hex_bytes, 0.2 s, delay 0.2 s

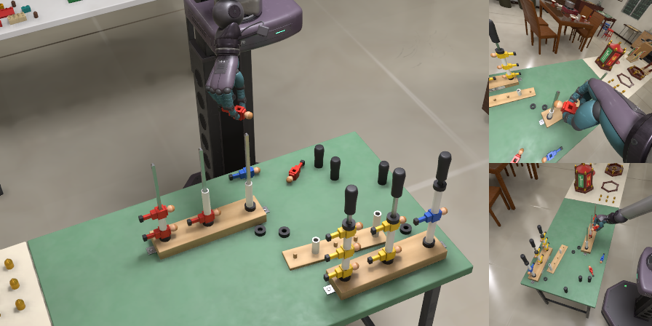R -58 1150 1433, 28 95 -15, -45 -1 -89, 7, tips 15 33 124, 16 64 125, 7 45 63, -10 43 56, -22 41 51. Base. Camera 1464, -3 68 73, 100 4 0

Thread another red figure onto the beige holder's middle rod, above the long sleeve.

7379DF7578D480155BFFF800800800800800800800800800800800800800800800800800800
